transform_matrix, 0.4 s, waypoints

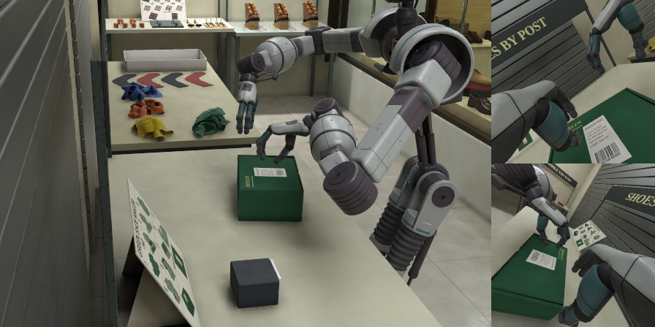R 553 -182 230, 4 15 -99, 26 95 16, 87, tips 22 4 154, 30 112 154, 5 111 154. L 482 14 188, 37 -1 -93, -93 2 -37, 31, tips 22 -32 153, 30 -82 154, 5 -85 154. Base. Camera 693 1938 945, -6 -92 -38, -100 5 3
right matrix: -0.965 0.260 0.036 0.553 0.263 0.953 0.153 -0.182 0.005 0.157 -0.988 0.230; gripper: 0.087; thumb: 0.022 0.004 0.154; index: 0.030 0.112 0.154; middle: 0.005 0.111 0.154
left matrix: -0.026 -0.930 0.365 0.482 -1.000 0.024 -0.011 0.014 0.002 -0.366 -0.931 0.188; gripper: 0.031; thumb: 0.022 -0.032 0.153; index: 0.030 -0.082 0.154; middle: 0.005 -0.085 0.154
base: 0.000 0.000 0.000

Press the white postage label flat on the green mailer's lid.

right matrix: -0.965 0.260 0.037 0.552 0.263 0.953 0.153 -0.182 0.005 0.157 -0.988 0.230; index: 0.030 0.111 0.155; middle: 0.006 0.111 0.154
left matrix: -0.027 -0.996 0.087 0.491 -1.000 0.027 -0.003 -0.013 0.001 -0.087 -0.996 0.172; gripper: 0.033; thumb: 0.021 -0.031 0.154; index: 0.030 -0.085 0.155
